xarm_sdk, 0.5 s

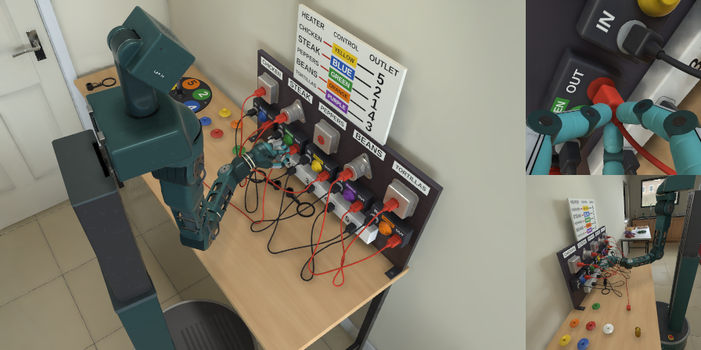R 532 241 183, 91 11 -39, -39 -5 -92, 7, tips 0 -11 151, 11 6 151, -11 6 151. Base. Camera -95 -730 1308, 33 59 -73, 88 -47 1
arm.set_servo_cartesian([532.4, 240.9, 182.8, -113.0, -0.2, -82.8])
arm.set_gripper_position(43)
arm.move_thumb(0.0, -10.9, 150.9)
arm.move_index(10.7, 6.2, 151.2)
arm.move_middle(-11.2, 6.5, 151.0)
base.move(0.0, 0.0, 0.0)

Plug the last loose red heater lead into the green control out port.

arm.set_servo_cartesian([554.6, 242.9, 185.7, -113.0, -0.1, -82.8])
arm.set_gripper_position(0)
arm.move_thumb(0.0, -8.0, 149.8)
arm.move_index(4.5, 2.7, 147.6)
arm.move_middle(-5.5, 2.7, 147.5)
base.move(-0.2, 0.0, 0.0)
